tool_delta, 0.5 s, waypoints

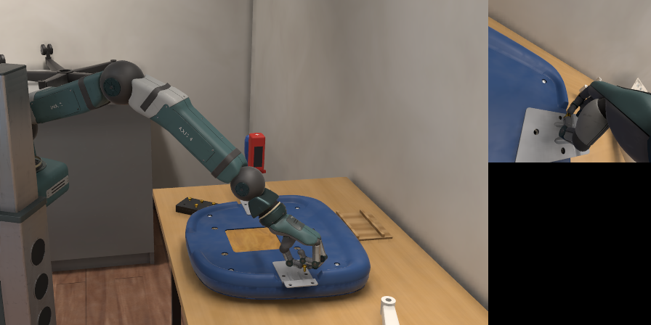R 154 709 1256, 11 99 -4, 93 -11 -34, 1, tips 17 34 106, 19 56 108, 7 43 70. Base. Camera 787, 1 34 94, 100 -3 0

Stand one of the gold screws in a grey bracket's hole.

R505501509500500499499t500501500i500499500m500500500 B500500500
